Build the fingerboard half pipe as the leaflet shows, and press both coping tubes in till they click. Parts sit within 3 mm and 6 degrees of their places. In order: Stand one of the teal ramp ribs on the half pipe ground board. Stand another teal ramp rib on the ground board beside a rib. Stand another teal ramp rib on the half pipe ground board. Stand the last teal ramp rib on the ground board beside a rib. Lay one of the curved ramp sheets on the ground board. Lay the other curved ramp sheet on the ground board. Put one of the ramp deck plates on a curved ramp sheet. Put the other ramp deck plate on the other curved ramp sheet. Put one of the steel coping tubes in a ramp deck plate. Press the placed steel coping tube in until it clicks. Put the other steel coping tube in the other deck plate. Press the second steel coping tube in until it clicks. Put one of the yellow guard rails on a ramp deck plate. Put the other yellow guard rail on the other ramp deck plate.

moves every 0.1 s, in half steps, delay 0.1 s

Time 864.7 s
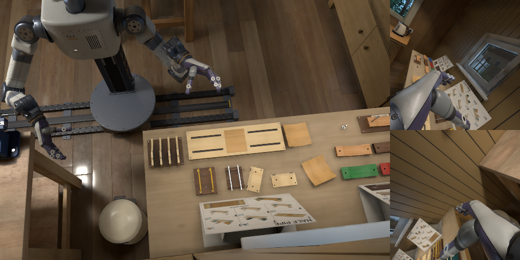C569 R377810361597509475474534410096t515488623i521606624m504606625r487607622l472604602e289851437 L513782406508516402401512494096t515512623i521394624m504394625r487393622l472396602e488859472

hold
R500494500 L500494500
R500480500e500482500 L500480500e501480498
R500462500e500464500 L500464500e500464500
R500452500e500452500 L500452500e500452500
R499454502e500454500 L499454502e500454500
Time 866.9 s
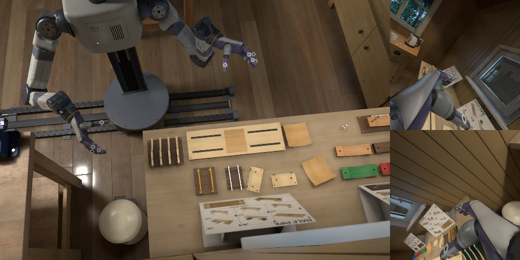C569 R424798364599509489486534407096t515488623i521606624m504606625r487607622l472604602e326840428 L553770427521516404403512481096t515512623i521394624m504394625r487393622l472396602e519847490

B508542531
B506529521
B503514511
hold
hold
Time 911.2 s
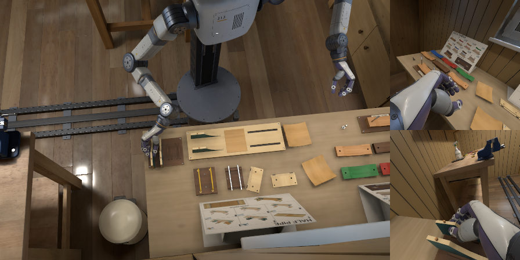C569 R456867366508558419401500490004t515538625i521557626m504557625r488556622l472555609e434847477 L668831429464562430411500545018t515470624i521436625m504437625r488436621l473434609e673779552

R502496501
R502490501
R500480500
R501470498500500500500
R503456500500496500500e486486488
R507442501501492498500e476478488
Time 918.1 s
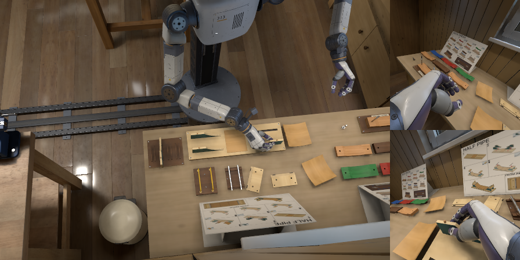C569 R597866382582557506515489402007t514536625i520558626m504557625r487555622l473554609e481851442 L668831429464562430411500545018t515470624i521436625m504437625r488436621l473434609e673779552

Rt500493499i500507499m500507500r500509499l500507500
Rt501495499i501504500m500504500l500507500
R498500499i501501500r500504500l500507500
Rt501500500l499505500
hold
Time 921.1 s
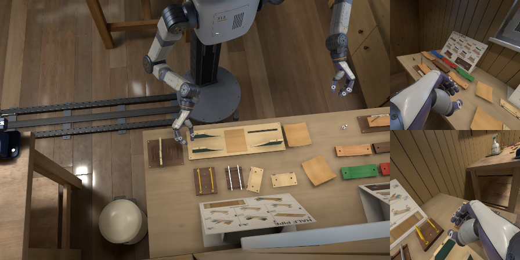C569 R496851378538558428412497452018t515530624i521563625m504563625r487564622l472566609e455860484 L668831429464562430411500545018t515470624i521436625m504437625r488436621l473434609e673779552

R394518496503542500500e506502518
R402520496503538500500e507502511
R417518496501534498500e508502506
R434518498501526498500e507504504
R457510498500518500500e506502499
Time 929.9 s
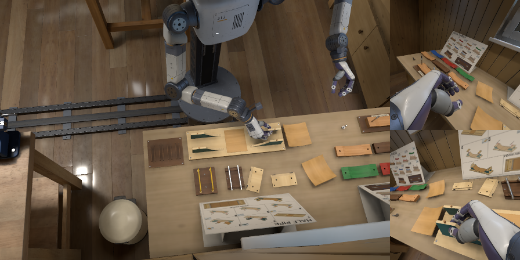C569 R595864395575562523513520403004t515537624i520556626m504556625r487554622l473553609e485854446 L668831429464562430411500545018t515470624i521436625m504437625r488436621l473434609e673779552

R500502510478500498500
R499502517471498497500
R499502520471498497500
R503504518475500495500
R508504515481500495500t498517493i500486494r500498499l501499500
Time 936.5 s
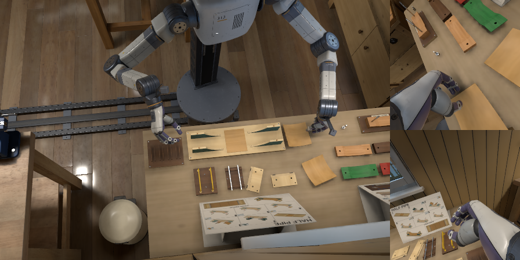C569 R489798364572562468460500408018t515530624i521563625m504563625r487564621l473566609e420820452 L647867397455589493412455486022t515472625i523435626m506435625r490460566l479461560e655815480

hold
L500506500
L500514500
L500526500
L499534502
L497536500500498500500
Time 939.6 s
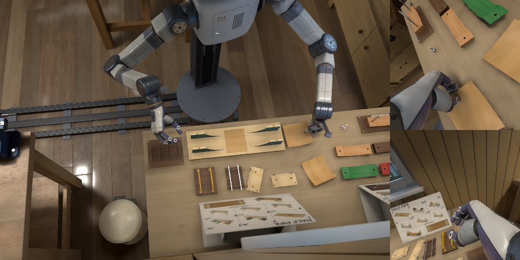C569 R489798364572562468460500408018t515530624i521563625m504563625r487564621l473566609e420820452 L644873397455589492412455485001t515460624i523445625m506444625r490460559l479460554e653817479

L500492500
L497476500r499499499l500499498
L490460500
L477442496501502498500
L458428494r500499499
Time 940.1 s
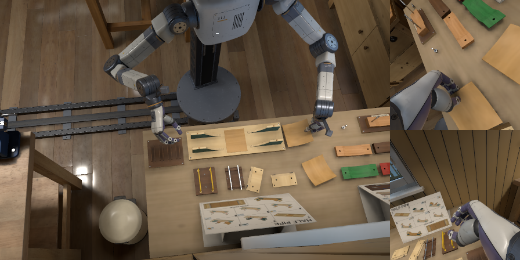C569 R489798364572562468460500408018t515530624i521563625m504563625r487564621l473566609e420820452 L643867397455589492412455485001t515460624i523445625m506444625r490458557l478458551e654816479

L438420490501502498500
L421422489501504496500e484470463
L407434487501504496500e482458456
L392452486501504496500e478448451
L389482486503504497500t502487495m500507497r500499500e474448450
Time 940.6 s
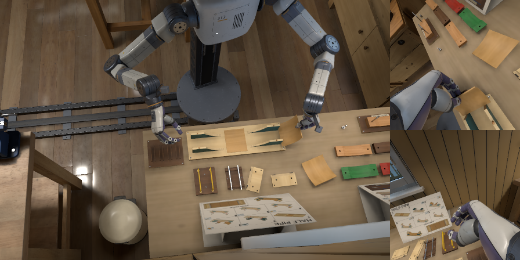C569 R489798365572562468460500408018t515530624i521563625m504563625r487564621l473566609e420820452 L625849394459591494410458487006t515465625i523445625m506442626r490458556l478458551e651809472

L388508485501504498500e464458449
L397532487501504498500e458482457
L412554490
L444560492503502500500t501485496i500501500m500503499r500500501l500500501
L467536493t500496499l500500502
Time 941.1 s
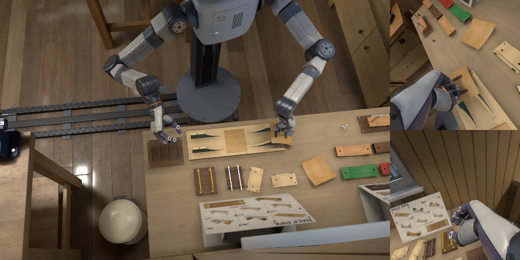C569 R488798365572562468460500408018t515530624i521563625m504563625r487564621l473566609e420820452 L600853391461592496408461489000t515457622i523448624m506448623r490457556l478458551e642801460

L482518500t500502502i501501501m500501502r500503510l501503509
Lt500501502i501503501
Lt500500501m500503501
Lt500498499i499502499m500501499r500500502
Lt500492497i498505498m500504498r500499498l500499498
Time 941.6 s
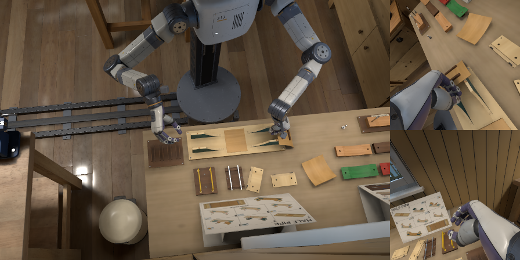C569 R489798365572562468460500408018t515530624i521563625m504563625r487564621l473566609e420820452 L597857391461592496408461490000t515459624i524449626m506449625r490460566l479461560e638804459

Rt500498501i500504501m500501501r501500500 L500500500t501488496i498506497m500506497r500500497l501500497
Rt500487503i501516503m500509503r501493497l500498499 Li499506498r500500497l501500497
Rt500472502i502530502m501524503r502481482l504484492 Lr500500497l501500497
Rt500464499i502534499m502533501r503475460l507473474 Lr500500497
Rt500470496i502526496m502532498r502485456l506477460 Lr500500497l500500498
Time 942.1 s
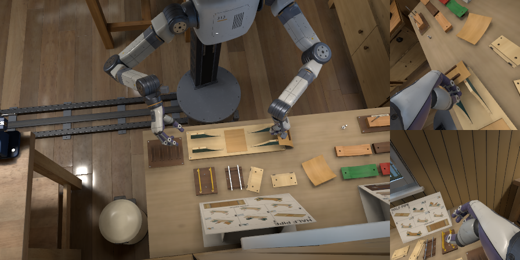C569 R489798365572562468460500408056t515511627i522586629m504579628r489549610l475555604e420820452 L597857391461592496408461490000t515457624i524449625m507450625r490460562l479461556e638804459

Rm502521497r501496469l502489463 Lt501490496m499504498r500500497l500500498
Rr500501487l500499479 Ll500500498
Ri500502499r500500496l500501491 Lr500499497l500499498
Rt500504501i500498501m500499500r500500495l500501496 Lt501492496i499504498m499503498l500499498
R507504501499496502500t500516502i500487501m500488500l500501497 L500496500t500499499i500501499m499500500
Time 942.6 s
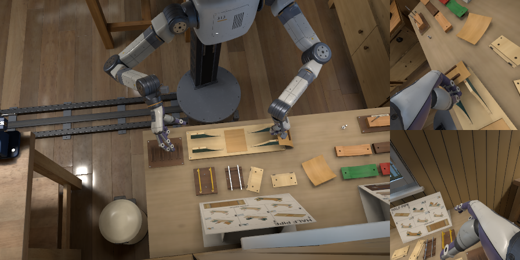C569 R489798365572562468460500408096t515488623i524604625m507606625r490539570l479538562e420820452 L597857391461592496408461490000t515456624i524449625m506450625r490459558l479460553e638804459

R517508504496492505500t500516501i500489500 L500490500r499498500l500499500
R538518508494482511500t500512500i500490500m500489500 L503480503r499499502l500499502
R558528512490474515500t500509499i500491499m500488499 L509472505497500500500m501501500l500500502
R581540515486466517500t500512500i500489500m500488500 L523466514493498499500i499502500r500500502l500500502
R596548520482458519500t500514500i500489500m500488500 L539464522487498500500
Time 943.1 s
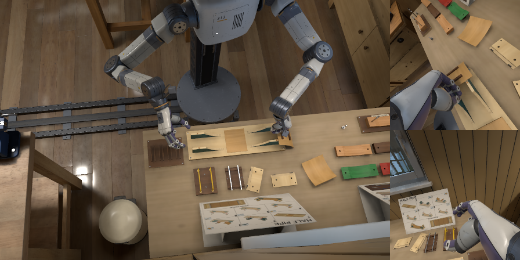C569 R498803366571566475474492404065t515508624i524587625m506588625r490540566l479539560e420820451 L598852391461592495408461491000t515458623i525449625m505449625r490458559l478459554e640803459

R601550522479456522500t500512500i500488500m500488500 L560466534480498502500t500497499m500501499r500500501
R603550523478456521500t500509500i500488500m500488500 L579470545476498504500
R606550523476454516500t500509500i500487500m500488500 L592474553473496501500e590492598
R604552522474454515500t501500500i500499500m500499500 L596476554472496503500i499502499e585488610
R601554522474456512500t501512497i499493498m500494498r500501498l500500499 L597478555470496501500t500496500m500502500
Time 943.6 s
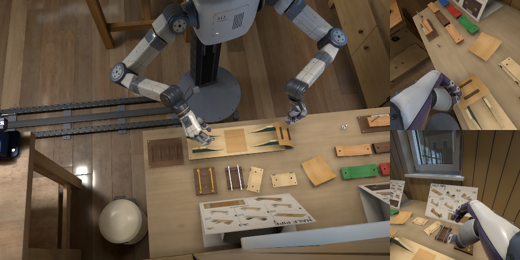C569 R524816372566575489515473405030t515524625i524569626m506570625r490540566l479539560e427824446 L616844401461589476409459496000t515458623i524449626m506449625r490458560l478459554e657801475

R600552523473458511500t500503500i500497500m500496500r500501500l501500500 L596478556472496500500
R600552523472458508500m500496500l500500501 L596478556472496500500m500502499
R600552523472456508500t500499500i500501500l500500501 L596476554470496501500
R601554522472456505500t501516496i499492498m500493498r500500498l500500498 L597478555470496501500r500501501l501501501
R601552522472456503500t500502500i500498500m500499500r500499500l500500499 L596478556472496500500i499503499
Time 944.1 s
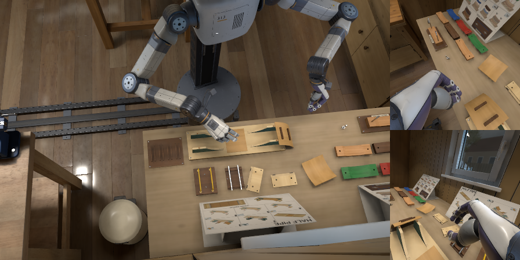C569 R549830378561579495551455427022t515529624i523566625m506567625r490541566l479539560e439831439 L640838414461579453409458503000t515457624i524449626m506449625r490458560l478459554e673798507

R600554523472456500500t501508498i500495499m500496499r500500498l500500498 L595478555472496500500
R600554523471456497500t499491502i501504501m500503501r500500501l500500501 L590478551472496500500
R600554523471456494500 L579482545474496500500
R599554522470456493500 L567486538479496501500
R596554520471456491500t500497501 L546490526484498500500
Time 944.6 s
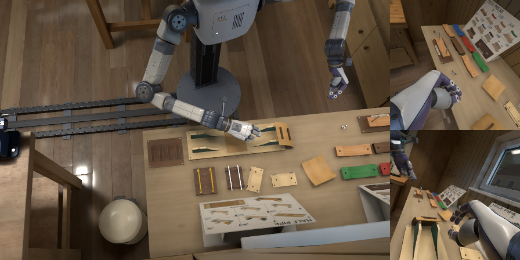C569 R575843384564577500572440465020t515530624i524564625m506565625r490540566l478539559e454835431 L663832426464566434409460510000t515457624i524449626m506449625r490459561l479460555e676788539

R593552520474458491500 L528494516
R582544517476462488500 L515498507496500499500
R568536515481468489500
R545524511485478493500 L502500501
R528514507491488495500
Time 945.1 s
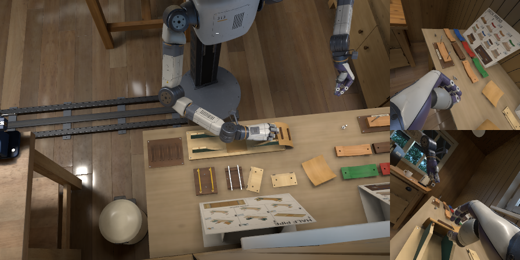C569 R596854389569572507572430502022t515528625i524565625m506566625r490540566l478539559e479843431 L668831429464562430409461512000t515457624i524449626m506449625r490459561l479460555e675783547

R512508502494494498500
hold
R501500498
hold
hold
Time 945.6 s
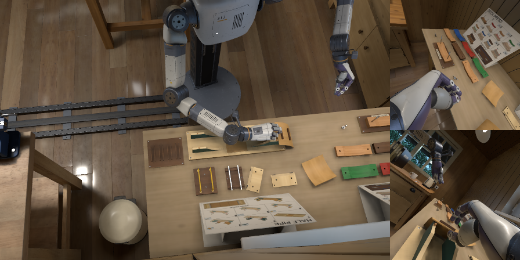C569 R599856390570571507571430508022t515528625i524565625m506566625r490540566l478539559e485843431 L668831429464562430409461512000t515457624i524449626m506449625r490459561l479460555e675783547

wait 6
R504504501
R509508502
R516514503
R520516504
R523514504501500498500
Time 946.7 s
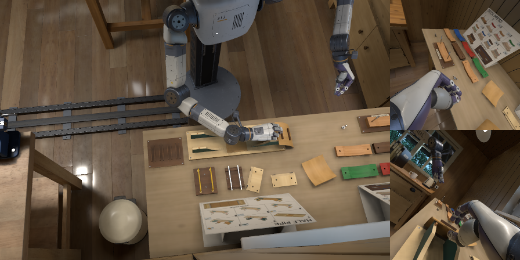C569 R601857390570571507571430508022t515528625i524565625m506566625r490540566l478539559e486844431 L668831429464562430409461512000t515457624i524449626m506449625r490459561l479460555e675783547

R523510504
R522506502
R520504501
R514504502
R507504501t500506500i500495500m500496500
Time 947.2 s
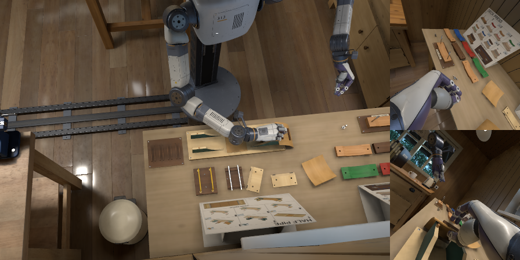C569 R606860391571570508570429507022t515528625i524565625m506566625r490540566l478539559e492844432 L668831429464562430409461512000t515457624i524449626m506449625r490459561l479460555e675783547

R504500501
R504496501t500506500i500495500m500496500
R507494501t500505500i500495500m500496500
R509492502t500505500i500495500m500496500
R510492500t500500499i500499500m500495501
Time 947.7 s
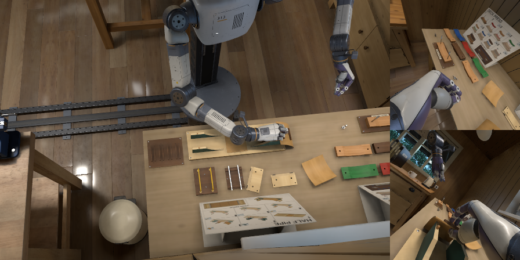C569 R608859391571571508570429507011t515534625i524560626m506561625r490540566l478539559e493844432 L668831429464562430409461512000t515457624i524449626m506449625r490459561l479460555e675783547

R510492500t500503499i499498499m500499500
R508492499t501508497i499496498m500499498r500500499l500500499
R507492501t501513496i499494498m500498497r500500497l501500497
R506492499t501513496i499494498m499496498
R504494501r500500497
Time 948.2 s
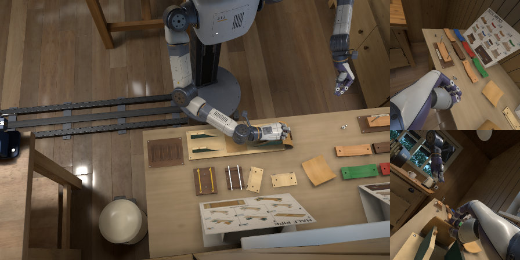C569 R610857391570571508570429507007t515536624i524558625m507559625r490540565l479539558e495843431 L668831429464562430409461512000t515457624i524449626m506449625r490459561l479460555e675783547

Rt501510497m499495498r500500497l501500498
Ri499493498l501500498
Rr500500497l500500498
Rm500495498r500500497l500500498
hold
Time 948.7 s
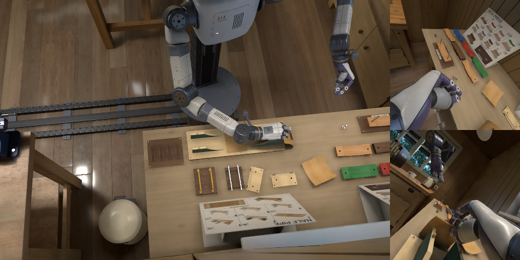C569 R611857391570571508570429507007t515537624i524558625m506559625r491540561l479539555e495843431 L668831429464562430409461512000t515457624i524449626m506449625r490459561l479460555e675783547

Rr500501497l500501498
hold
hold
Rr499501499l500501499
hold
hold
Rr500502499l500501499
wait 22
R504498501
R510496500
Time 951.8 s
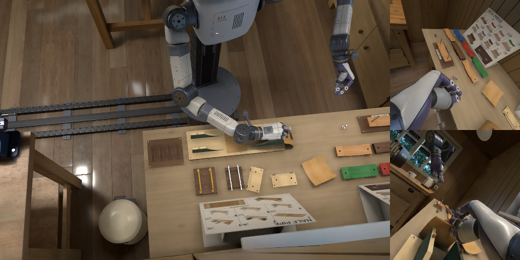C569 R611857391571571508570429507006t515537624i524558625m506559625r490543556l478542551e495843431 L668831429464562430409461512000t515457624i524449626m506449625r490459561l479460555e675783547

R516492500
R522488502
R526484503
R526480503
R524474502
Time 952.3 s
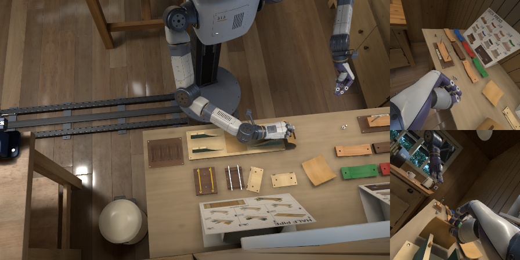C569 R615854391570571508570429507006t514537624i524558625m506559625r490543556l478542551e499842430 L668831429464562430409461512000t515457624i524449626m506449625r490459561l479460555e675783547

R520470504
R513468500
R506470499
R503476500
R502486501t502509497m500494497
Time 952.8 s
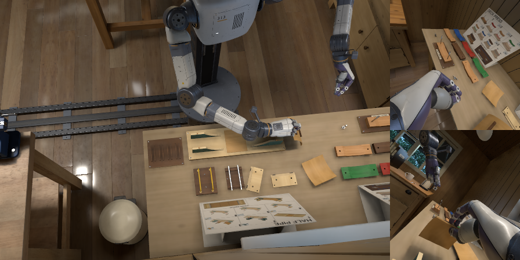C569 R619847392570571508570429507006t514537624i524558625m506559625r490543556l478542551e501839428 L668831429464562430409461512000t515457624i524449626m506449625r490459561l479460555e675783547

R500494500
R500498500
hold
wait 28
Ri498493498m499495498
hold
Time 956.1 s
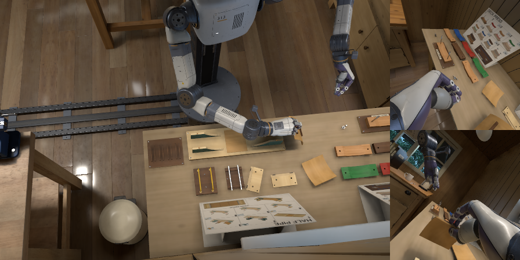C569 R620845392570571508570429507007t515536624i524557625m506558624r490543556l478542551e501838427 L668831429464562430409461512000t515457624i524449626m506449625r490459561l479460555e675783547

hold
hold
hold
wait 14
R500490500e495492491
R500478500500500503500
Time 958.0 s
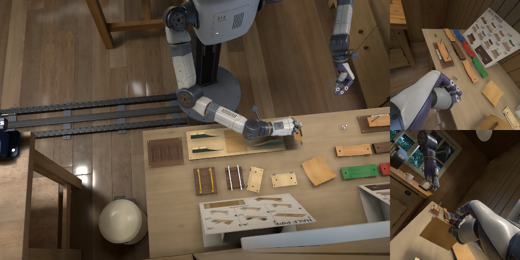C569 R620845392570571508570429507007t515536624i523557626m506558624r490543556l478542551e501838427 L668831429464562430409461512000t515457624i524449626m506449625r490459561l479460555e675783547

R496464499498500512500
R490454500498500522500
R480444499496500536500
R470442501494500547500
R459446500492502556500
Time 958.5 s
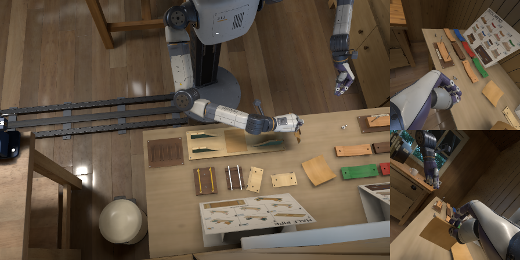C569 R616835392556583506582444509006t515536624i523557626m506558624r490543556l478542551e497828418 L668831429464562430409461512000t515457624i524449626m506449625r490459561l479460555e675783547

R450456498494504560500
R444472495493504565500t501510497i499493497m500496498
R443496497495502566500
R447528498495502566500
R454556499496502564500
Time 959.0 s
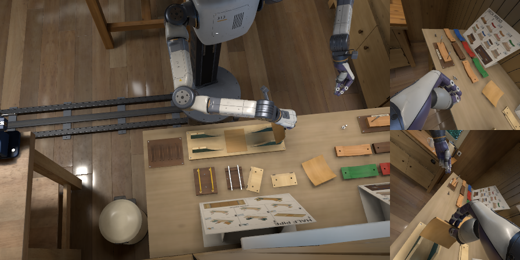C569 R601830391506600500600494508006t514536624i524557625m506558624r490543556l478542551e497803407 L668831429464562430409461512000t515457624i524449626m506449625r490459561l479460555e675783547

R464578499496502561500e551470504
R473586498495502556500e558480509
R482580500494500547500
R489568501496500536500
R494548501498500524500
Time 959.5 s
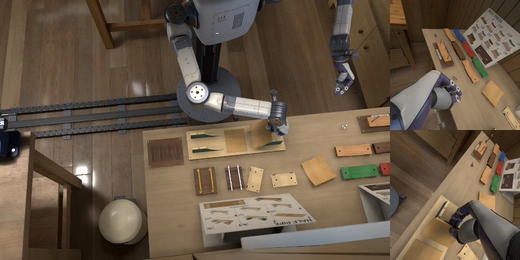C569 R592849391458591496591542506006t514536624i524557625m506558624r490543556l478542551e510797408 L668831429464562430409461512000t515457624i524449626m506449625r490459561l479460555e675783547

R497532500498500514500 L500500500
R499514502499500507500
R499506502
hold
hold
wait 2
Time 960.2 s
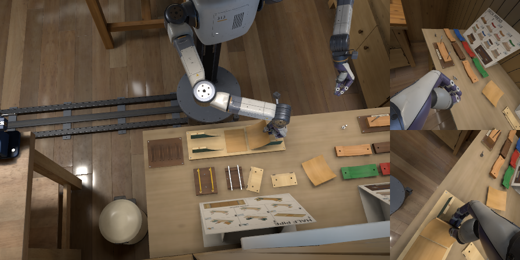C569 R591854391450587496586550505006t514536624i524557625m506558624r490543556l478542551e516798410 L668831429464562430409461512000t515457624i524449626m506449625r490459561l479460555e675783547

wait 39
R500504500499502502500
R500508500497502503500
R498512499497502503500
R497516500497502503500
R500516500497502503500
R504514501496502502500
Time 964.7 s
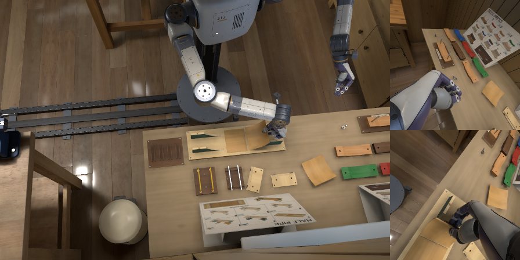C569 R590856390448585495585552503006t514536624i524557625m506558624r490543556l478542551e516799410 L668831429464562430409461512000t515457624i524449626m506449625r490459561l479460555e675783547

R509512502
R509512502
R509512502
R508512499500498500500
R507512501
